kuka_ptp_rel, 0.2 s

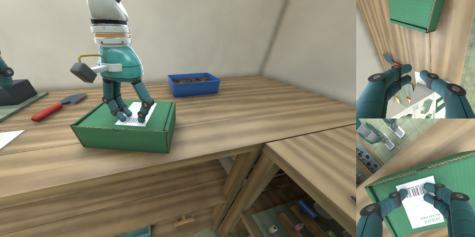R joints 100 34 -93 88 96 -72 24, 465 -19 90, 0 0 -100, 66 75 0, 29, tips 0 -24 146, 12 23 147, -12 22 146. L joints 105 68 -98 129 57 -71 78, 480 187 181, 57 7 -82, -80 28 -53, 14, tips 0 17 146, 12 -15 147, -12 -15 147. Torso joints 478. Base. Head -21 34. Camera 189 -32 250, 77 -30 -56, -36 -93 0

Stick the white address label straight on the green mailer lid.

R: PTP_REL {A1 0.85, A2 0.83, A3 0.79, A4 0.66, A5 0.75, A6 -1.06, A7 -0.08}
R: GRIP(32.3)
L: PTP_REL {A1 0.01, A2 0.04, A3 0.00, A4 0.30, A5 -0.09, A6 -0.16, A7 0.23}
L: GRIP(14.6)
